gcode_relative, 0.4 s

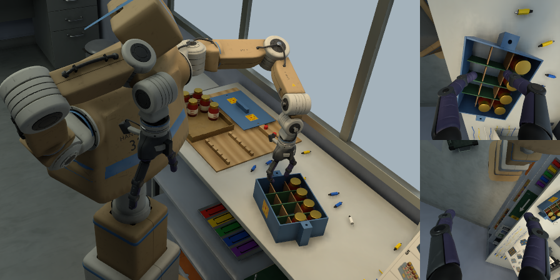R 266 -221 510, 0 0 -100, 0 100 0, 126, tips 0 -74 146, 0 74 147. L 345 408 130, 0 1 -100, 42 91 1, 49, tips 0 33 146, 0 -32 146. Base. Camera 741 -852 1222, -39 71 -59, 85 53 7

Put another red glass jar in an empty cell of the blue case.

T1 G91 G1 X-0.2 Y0.4 Z0.1
T2 G91 G1 X-76.9 Y53.3 Z-0.3 A0.0 B0.1 C-2.4 S49.0
